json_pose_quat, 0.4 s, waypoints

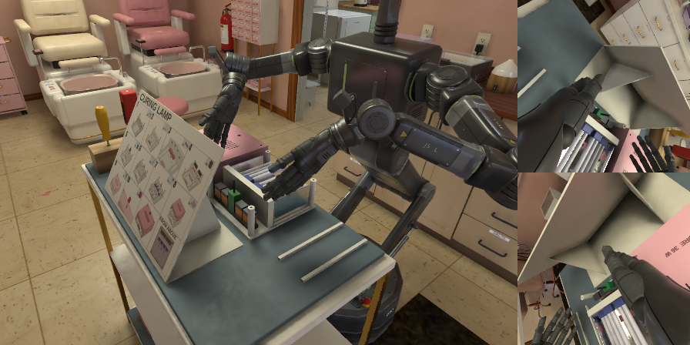R 526 -58 218, 19 96 -19, 68 -27 -68, 28, tips 58 103 73, 26 141 100, 5 152 103, -17 139 103, -41 120 88. L 526 103 218, 20 -96 -20, -67 -29 68, 29, tips 56 -104 74, 27 -144 97, 4 -153 102, -18 -145 97, -40 -123 85. Base. Camera 979 609 577, -53 -66 -53, -79 62 2
{"right": {"position": [0.526, -0.058, 0.218], "rotation": [0.557, -0.736, -0.234, -0.305], "gripper": 0.028, "thumb": [0.058, 0.103, 0.073], "index": [0.026, 0.141, 0.100], "middle": [0.005, 0.152, 0.103], "ring": [-0.017, 0.139, 0.103], "little": [-0.041, 0.120, 0.088]}, "left": {"position": [0.526, 0.103, 0.218], "rotation": [0.554, 0.741, -0.226, 0.307], "gripper": 0.029, "thumb": [0.056, -0.104, 0.074], "index": [0.027, -0.144, 0.097], "middle": [0.004, -0.153, 0.102], "ring": [-0.018, -0.145, 0.097], "little": [-0.040, -0.123, 0.085]}, "base": [0.000, 0.000, 0.000]}

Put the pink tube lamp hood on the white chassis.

{"right": {"position": [0.527, -0.055, 0.218], "rotation": [0.555, -0.738, -0.234, -0.303], "gripper": 0.030, "thumb": [0.057, 0.103, 0.074], "index": [0.026, 0.144, 0.096], "middle": [0.005, 0.153, 0.103], "ring": [-0.018, 0.145, 0.098], "little": [-0.040, 0.123, 0.085]}, "left": {"position": [0.527, 0.106, 0.217], "rotation": [0.555, 0.740, -0.225, 0.307], "gripper": 0.030, "thumb": [0.056, -0.103, 0.074], "middle": [0.004, -0.152, 0.103], "ring": [-0.017, -0.145, 0.097], "little": [-0.040, -0.122, 0.086]}, "base": [-0.011, -0.023, -0.002]}
